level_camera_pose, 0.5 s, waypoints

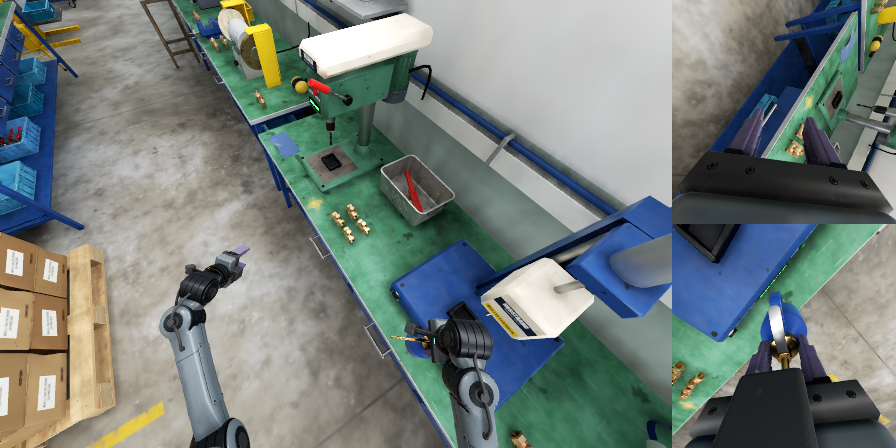R 260 710 24, 0 100 0, -10 0 -100, 39. L -322 724 285, 12 71 69, 32 -68 66, 55. Base. Head 0 60. Camera 959, 0 87 50, 100 0 0
R565677256500600500490500400039 L420681321512571569532432566055 B500500500 E500500

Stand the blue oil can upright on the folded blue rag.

R565677256500600500490500400000 B631556533 E501500
